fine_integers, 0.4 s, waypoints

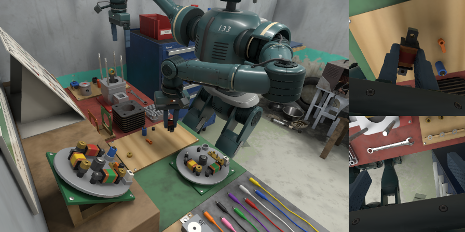R 356 -322 259, 0 0 -100, 0 -100 0, 110. L 405 122 82, 0 -1 -100, 89 -45 1, 21. Base. Camera 805 614 525, -54 -64 -54, -78 62 5
35643,-32228,25928,-31409,11,-3,11000,40540,12210,8170,26684,16436,-29,2133,0,0,0

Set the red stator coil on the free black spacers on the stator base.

35642,-32203,25942,-31416,12,-6,11000,39734,20140,8737,30932,5326,-17,0,-18,18,1
